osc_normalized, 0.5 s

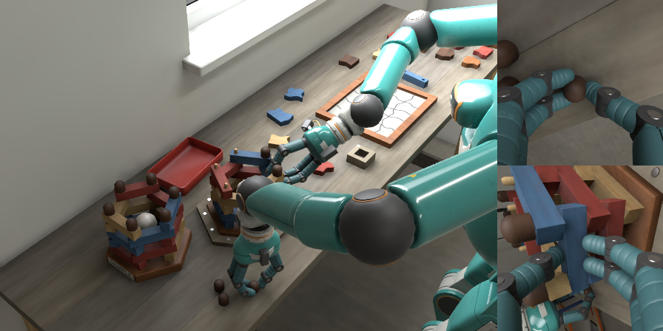R 485 178 100, 56 67 -49, -31 -38 -87, 15, tips 0 -22 146, 12 10 144, -12 10 144. L 415 404 15, 0 2 -100, -64 -77 -1, 7, tips 0 11 144, 12 -13 146, -12 -14 145. Base. Camera 81 1032 924, 37 -67 -65, -88 -48 0

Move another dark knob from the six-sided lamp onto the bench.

[0.000, 0.000, 0.000, 0.000, 0.000, 0.000, 1.00, 0.000, 0.000, 0.000, 0.000, 0.000, 0.000, 0.000, 0.000, 0.000, -0.002, 0.004, 0.002, 0.000, 0.000, 0.000, 0.73, 0.000, 0.153, 0.060, 0.000, -0.146, 0.051, 0.000, -0.136, 0.046, 0.000, 0.000, 0.000]
